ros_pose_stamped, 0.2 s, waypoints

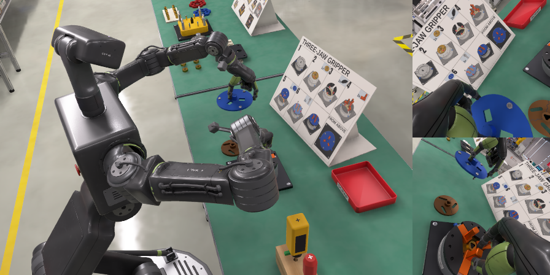R 435 -119 116, 2 1 -100, 74 67 2, 7, tips 15 31 124, 16 62 125, 7 45 63, -10 43 56, -22 42 51. L 540 138 156, -15 7 -99, -88 44 16, 48, tips 15 -4 125, 15 -90 126, 6 -45 63, -10 -43 56, -22 -42 51. Base. Camera -37 -978 1003, 27 73 -63, 89 -44 -12
right_pose: {position: {x: 0.4352, y: -0.1185, z: 0.1163}, orientation: {x: 0.405, y: 0.914, z: 0.009, w: 0.006}}
right_gripper: {position: 0.0072}
right_thumb: {thumb_x: 0.0155, thumb_y: 0.0312, thumb_z: 0.1244}
right_index: {index_x: 0.0161, index_y: 0.0622, index_z: 0.1255}
right_middle: {middle_x: 0.0067, middle_y: 0.0445, middle_z: 0.0629}
right_ring: {ring_x: -0.0102, ring_y: 0.0429, ring_z: 0.0561}
right_little: {little_x: -0.0219, little_y: 0.0416, little_z: 0.0507}
left_pose: {position: {x: 0.5404, y: 0.1379, z: 0.1559}, orientation: {x: 0.524, y: -0.848, z: -0.069, w: 0.044}}
left_gripper: {position: 0.0483}
left_thumb: {thumb_x: 0.0146, thumb_y: -0.0039, thumb_z: 0.1249}
left_index: {index_x: 0.0149, index_y: -0.0897, index_z: 0.1255}
left_middle: {middle_x: 0.0063, middle_y: -0.0447, middle_z: 0.0628}
left_ring: {ring_x: -0.0104, ring_y: -0.0427, ring_z: 0.0563}
left_little: {little_x: -0.0218, little_y: -0.0416, little_z: 0.0514}
base: {forward: 0.0000, left: 0.0000, turn_left: 0.000}

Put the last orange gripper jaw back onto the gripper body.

right_pose: {position: {x: 0.4322, y: -0.1298, z: 0.1494}, orientation: {x: 0.415, y: 0.910, z: 0.010, w: 0.007}}
right_gripper: {position: 0.0387}
right_thumb: {thumb_x: 0.0150, thumb_y: 0.0047, thumb_z: 0.1244}
right_index: {index_x: 0.0157, index_y: 0.0891, index_z: 0.1255}
right_middle: {middle_x: 0.0067, middle_y: 0.0425, middle_z: 0.0690}
right_ring: {ring_x: -0.0102, ring_y: 0.0423, ring_z: 0.0603}
right_little: {little_x: -0.0214, little_y: 0.0400, little_z: 0.0553}
left_pose: {position: {x: 0.5279, y: 0.0865, z: 0.1592}, orientation: {x: 0.560, y: -0.824, z: -0.065, w: 0.047}}
left_gripper: {position: 0.0335}
left_thumb: {thumb_x: 0.0158, thumb_y: -0.0241, thumb_z: 0.1246}
left_index: {index_x: 0.0161, index_y: -0.0683, index_z: 0.1246}
left_middle: {middle_x: 0.0063, middle_y: -0.0448, middle_z: 0.0627}
left_ring: {ring_x: -0.0106, ring_y: -0.0430, ring_z: 0.0561}
left_little: {little_x: -0.0212, little_y: -0.0409, little_z: 0.0515}
base: {forward: 0.0001, left: 0.0000, turn_left: 0.000}
